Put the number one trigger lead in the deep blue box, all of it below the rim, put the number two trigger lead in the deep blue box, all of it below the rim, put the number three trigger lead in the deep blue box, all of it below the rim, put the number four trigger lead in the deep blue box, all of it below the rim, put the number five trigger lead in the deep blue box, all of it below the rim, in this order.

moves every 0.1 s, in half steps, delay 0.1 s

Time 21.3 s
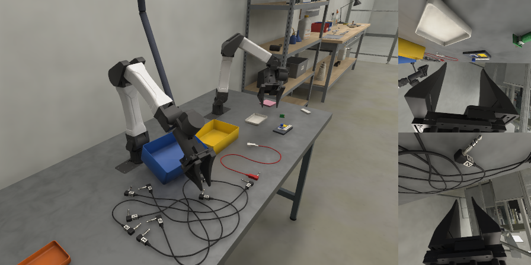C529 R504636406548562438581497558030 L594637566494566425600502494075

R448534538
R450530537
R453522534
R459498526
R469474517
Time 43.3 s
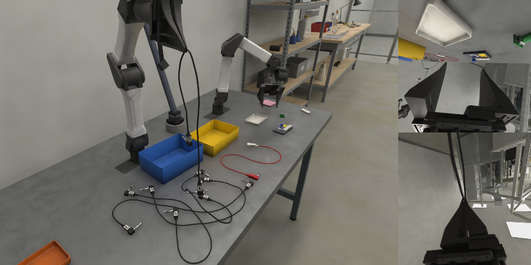C529 R494527398560516422580500561002 L594637566494566425600502494075

hold
hold
hold
hold
hold
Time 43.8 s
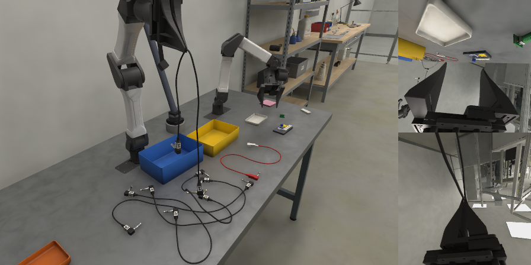C529 R494527398560516422580500561002 L594637566494566425600502494075

hold
hold
hold
hold
hold
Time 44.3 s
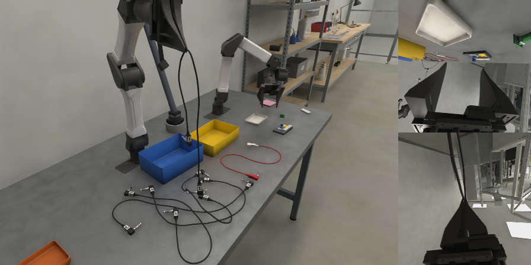C529 R494527398560516422580500561002 L594637566494566425600502494075

hold
hold
hold
hold
hold
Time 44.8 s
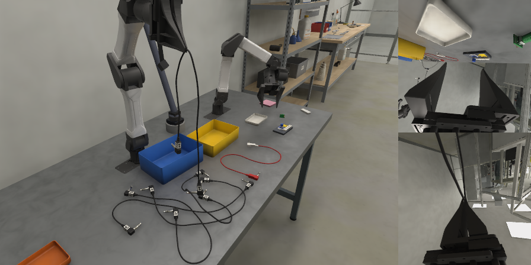C529 R494527398560516422580500561002 L594637566494566425600502494075

hold
hold
hold
hold
hold
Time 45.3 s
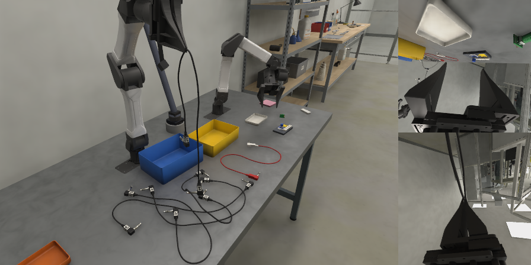C529 R494527398560516422580500561002 L594637566494566425600502494075

hold
hold
hold
hold
hold
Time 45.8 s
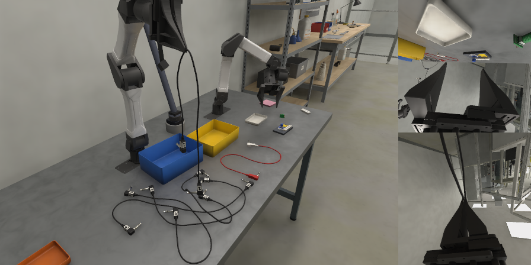C529 R494527398560516422580500561002 L594637566494566425600502494075

hold
hold
hold
hold
hold
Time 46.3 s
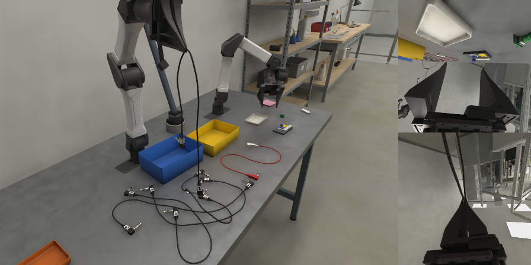C529 R494527398560516422580500561002 L594637566494566425600502494075

R506510500503498503500
R511522501505496506500
R521548503512494511500
R532576503519490518500
R546600507524486521500
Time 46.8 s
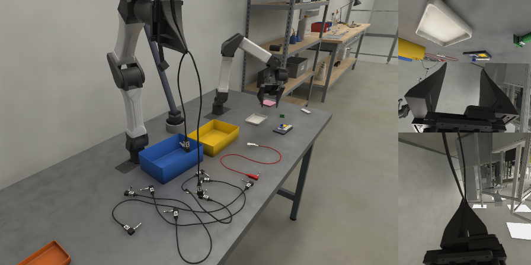C529 R496531398560520423579500562002 L594637566494566425600502494075

R556602512523484523500
R566586517517482517500
R574560520508480509500
R581528516497480500500
R585496508488482489500
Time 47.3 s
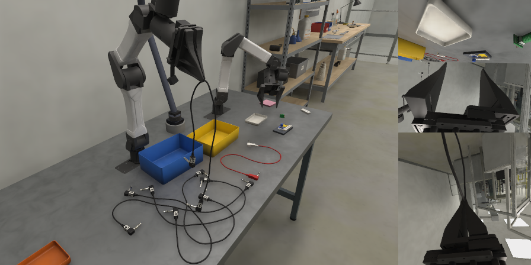C529 R506546401564536432573500569002 L594637566494566425600502494075

R577450499477484477500
R564412491468488467500
R545388487464492462500
R532380491463494461500
R520390496467496465500
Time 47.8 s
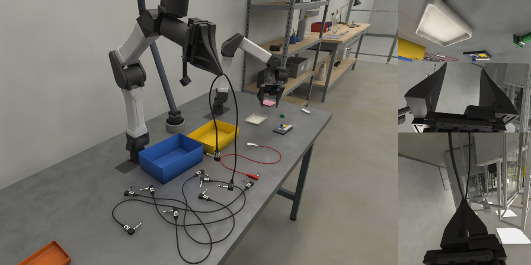C529 R516540401572523434568499574002 L594637566494566425600502494075

R513402499472496471500
R507422505
hold
hold
hold
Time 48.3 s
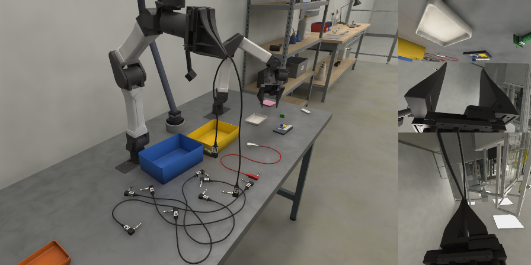C529 R517530400574508433567499574002 L594637566494566425600502494075

R502470506491498492500
hold
hold
hold
hold
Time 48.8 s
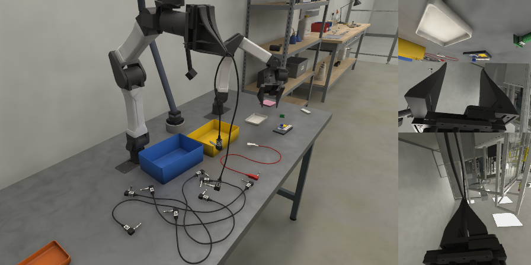C529 R518529401574507433567499574002 L594637566494566425600502494075

hold
hold
hold
hold
hold
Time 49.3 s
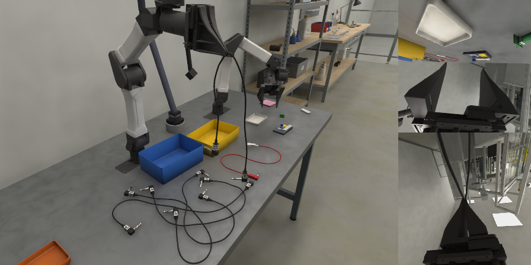C529 R518529401574507433567499574002 L594637566494566425600502494075

hold
hold
hold
hold
hold
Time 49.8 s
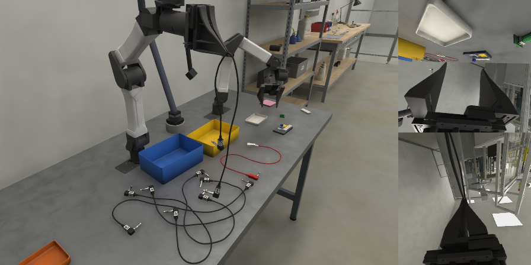C529 R518529401574507433567499574002 L594637566494566425600502494075

hold
hold
hold
hold
hold
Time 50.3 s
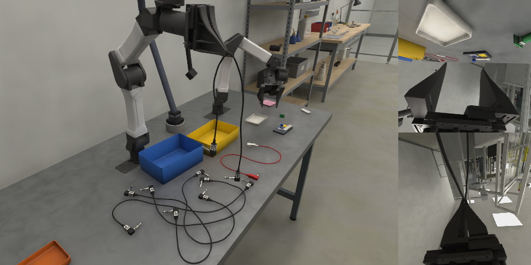C529 R518529401574507433567499574002 L594637566494566425600502494075

hold
hold
hold
hold
hold
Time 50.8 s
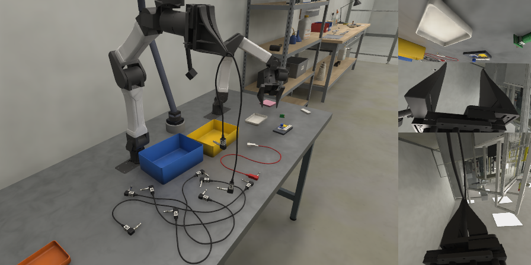C529 R518529401574507433567499574002 L594637566494566425600502494075

hold
hold
hold
hold
hold
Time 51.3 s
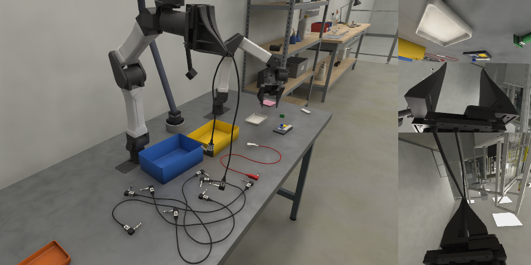C529 R518529401574507433567499574002 L594637566494566425600502494075

hold
hold
hold
hold
hold
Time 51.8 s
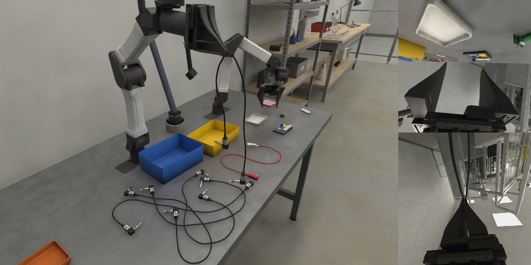C529 R518529401574507433567499574002 L594637566494566425600502494075

hold
hold
hold
hold
hold
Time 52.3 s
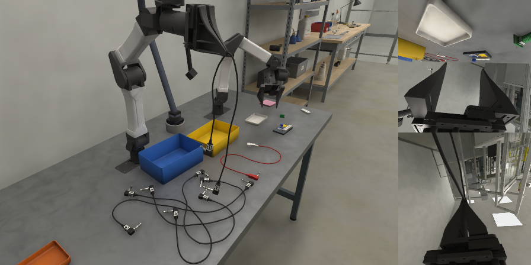C529 R518529401574507433567499574002 L594637566494566425600502494075

hold
hold
hold
hold
hold
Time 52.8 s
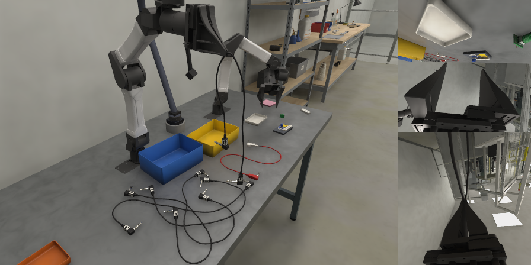C529 R518529401574507433567499574002 L594637566494566425600502494075

hold
hold
hold
hold
hold
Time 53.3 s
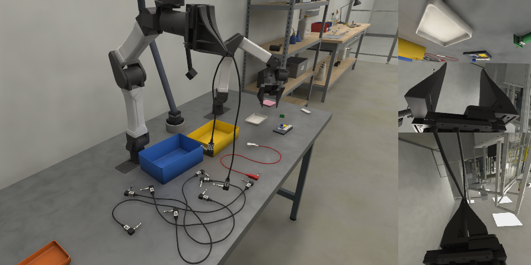C529 R518529401574507433567499574002 L594637566494566425600502494075

R500476518493496495500
R499474533493492495500
R499470557493488495500
R494468580493484495500
R482468607495478497500
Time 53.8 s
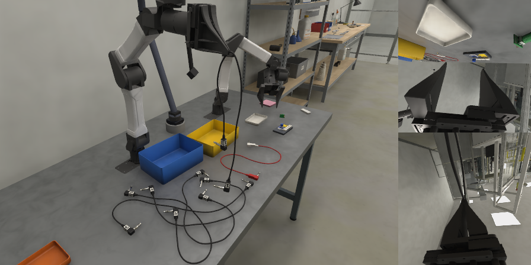C529 R519528405577506436564499577002 L594637566494566425600502494075

R471474627497474500500
R458480646499470501500
R449490663500464506500
R440504671501460507500
R428512670502458511500
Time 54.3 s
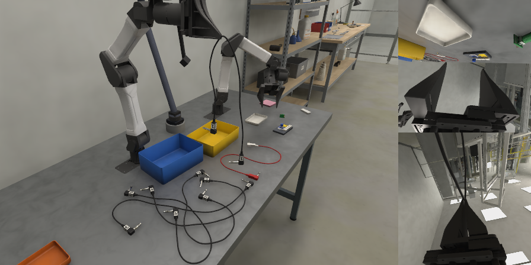C529 R514523431588503452548499588002 L594637566494566425600502494075

R415522663502458511500
R405530653502458514500
R401538636502460514500
R401542614502464514500
R410546588500470516500
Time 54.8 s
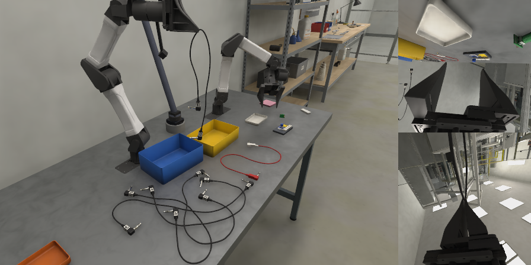C529 R497523460598504479522499598002 L594637566494566425600502494075

R422548566500476516500
R438548544499484514500
R446540529499490511500
R467532514
R483522499499502508500
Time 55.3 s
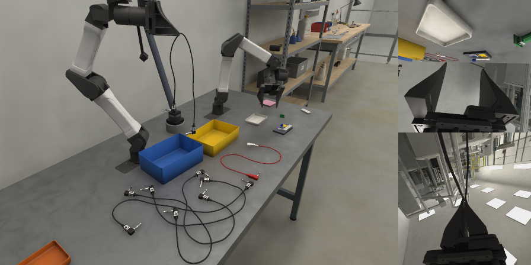C529 R485529471599509494506500600002 L594637566494566425600502494075

hold
hold
hold
hold
hold
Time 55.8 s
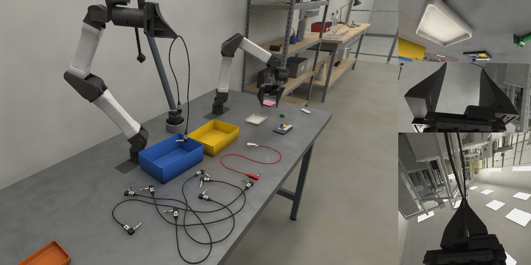C529 R485530471599510493507500600002 L594637566494566425600502494075

hold
R499506496
hold
hold
hold
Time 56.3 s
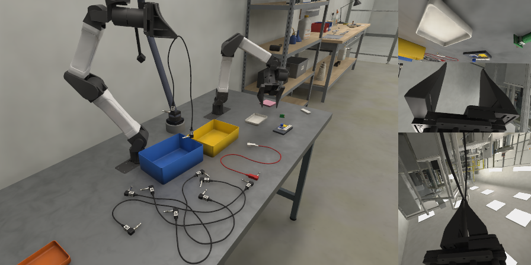C529 R484530471599510493507500600002 L594637566494566425600502494075

hold
hold
hold
hold
hold
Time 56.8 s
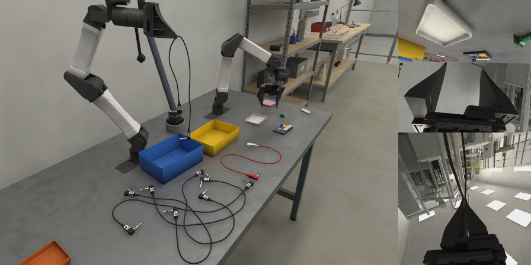C529 R484530471599510492508500600002 L594637566494566425600502494075

hold
hold
hold
hold
hold
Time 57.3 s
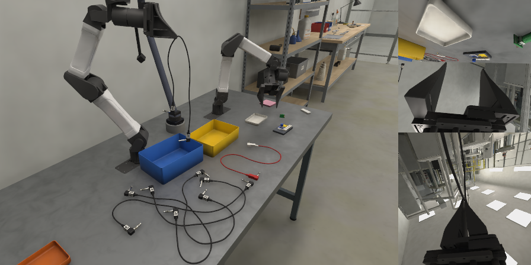C529 R484530471599510492508500600002 L594637566494566425600502494075

hold
hold
hold
hold
hold
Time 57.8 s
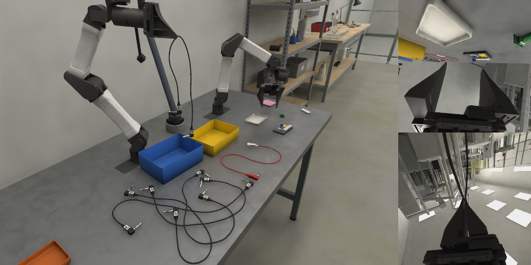C529 R484530471599510492508500600002 L594637566494566425600502494075

hold
hold
hold
hold
hold
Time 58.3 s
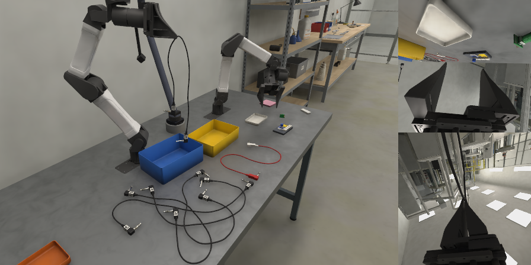C529 R484530471599510492508500600002 L594637566494566425600502494075

hold
hold
hold
hold
hold
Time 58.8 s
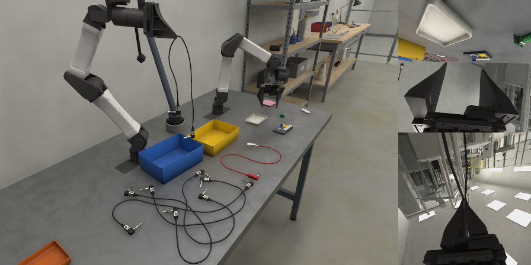C529 R484530471599510492508500600002 L594637566494566425600502494075

hold
hold
hold
hold
hold
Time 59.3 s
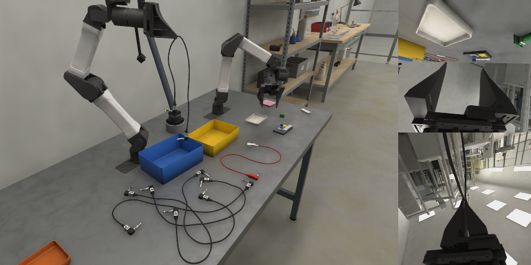C529 R484530471599510492508500600002 L594637566494566425600502494075

hold
hold
hold
hold
hold
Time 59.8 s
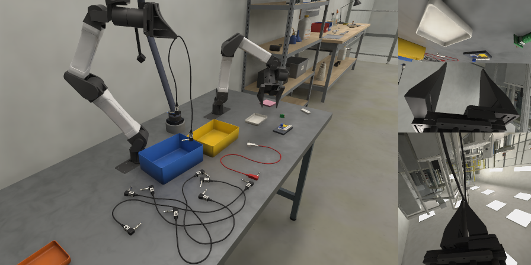C529 R484530471599510492508500600002 L594637566494566425600502494075

hold
hold
hold
hold
hold
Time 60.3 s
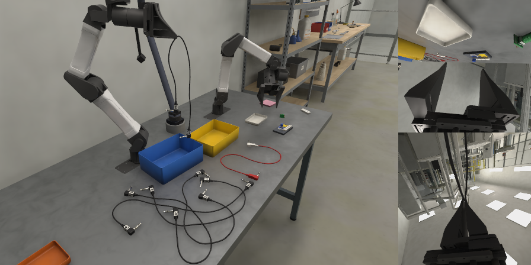C529 R484530471599510492508500600002 L594637566494566425600502493075

hold
hold
hold
hold
hold
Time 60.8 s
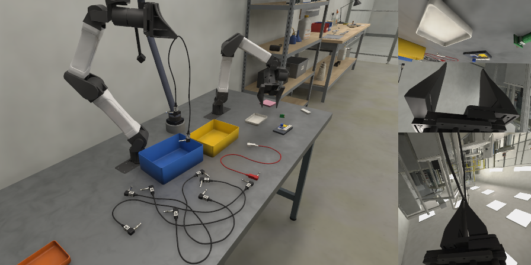C529 R484530471599510492508500600002 L594637566494566425600502493075

hold
hold
hold
hold
hold
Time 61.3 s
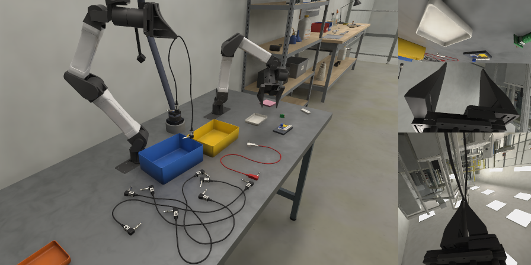C529 R484530471599510492508500600002 L594637566494566425600502493075

hold
hold
hold
hold
hold
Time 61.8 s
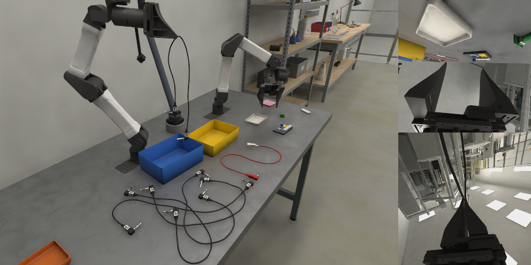C529 R484530471599510492508500600002 L594637566494566425600502493075

hold
hold
hold
hold
hold
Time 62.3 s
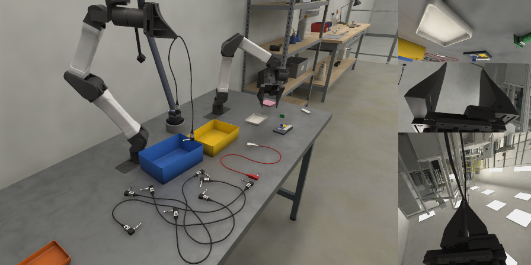C529 R484530471599510492508500600002 L594637566494566425600502493075

hold
hold
hold
hold
hold
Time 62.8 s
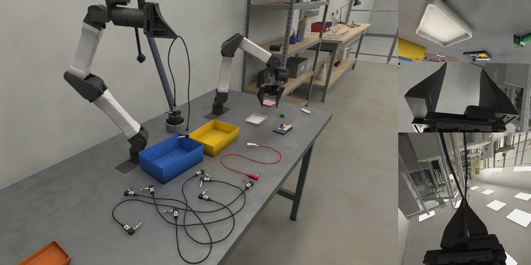C529 R484530471599510492508500600002 L594637566494566425600502493075

hold
hold
hold
hold
hold
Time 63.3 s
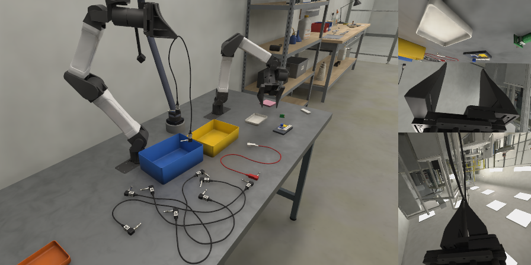C529 R484530471599510492508500600002 L594637566494566425600502493075

hold
hold
hold
hold
hold
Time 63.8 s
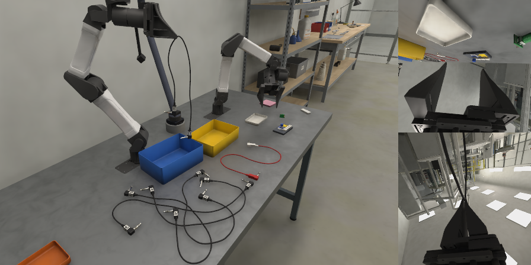C529 R484530471599510492508500600002 L594637566494566425600502493075

hold
hold
hold
hold
hold
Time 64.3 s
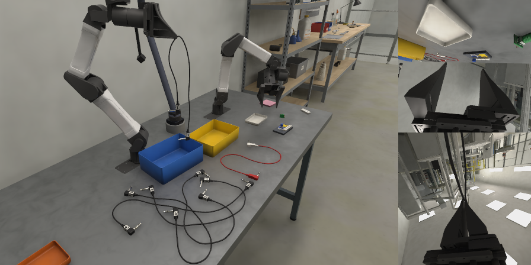C529 R484530471599510492508500600002 L594637566494566425600502493075

hold
hold
hold
hold
hold
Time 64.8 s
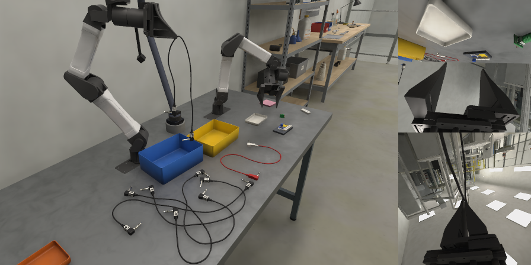C529 R484530471599510492508500600002 L594637566494566425600502493075

hold
hold
hold
hold
hold
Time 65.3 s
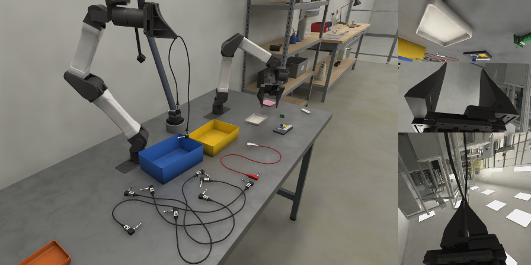C529 R484530471599510492508500600002 L594637566494566425600502493075

hold
hold
hold
hold
hold
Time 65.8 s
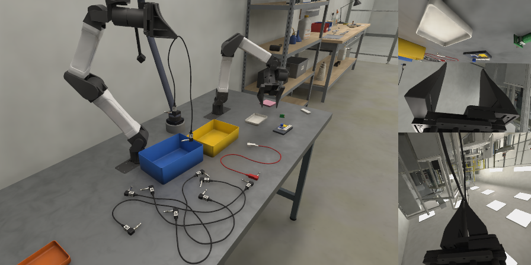C529 R484530471599510492508500600002 L594637566494566425600502493075

hold
hold
hold
hold
hold
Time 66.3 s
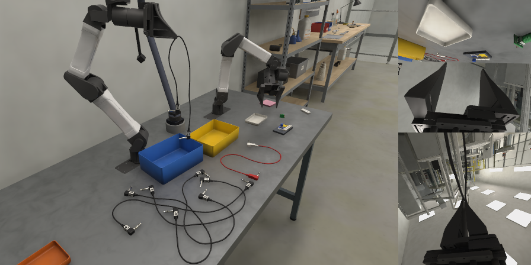C529 R484530471599511492508500600002 L594637566494566425600502493075

hold
hold
hold
hold
hold
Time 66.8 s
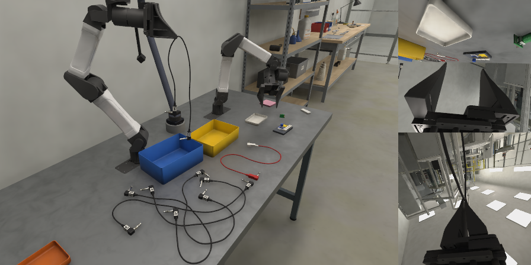C529 R484530471599511492508500600002 L594637566494566425600502493075

hold
hold
hold
hold
hold
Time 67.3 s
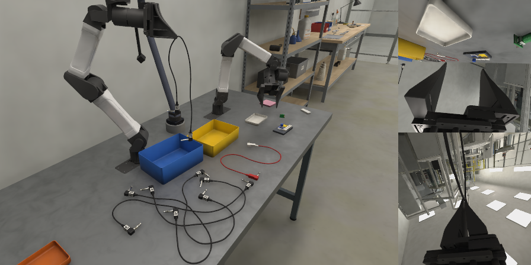C529 R484530471599511492508500600002 L594637566494566425600502493075

hold
hold
hold
hold
hold
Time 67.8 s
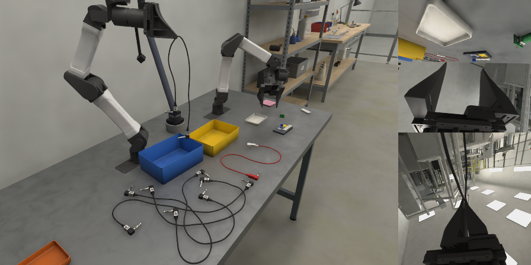C529 R484530471599511492508500600002 L594637566494566425600502493075

hold
hold
hold
hold
hold
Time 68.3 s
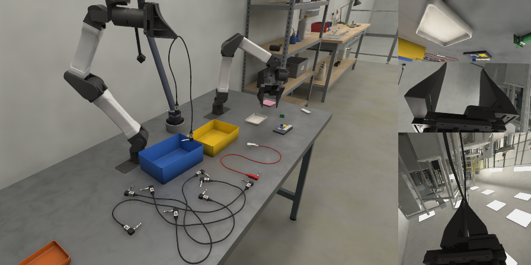C529 R484530471599511492508500600002 L594637566494566425600502493075

hold
hold
hold
hold
hold
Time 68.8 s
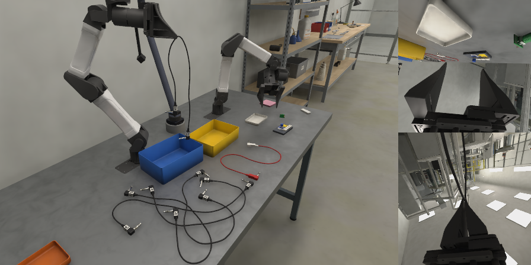C529 R484530471599511492508500600002 L594637566494566425600502493075

hold
hold
hold
hold
hold
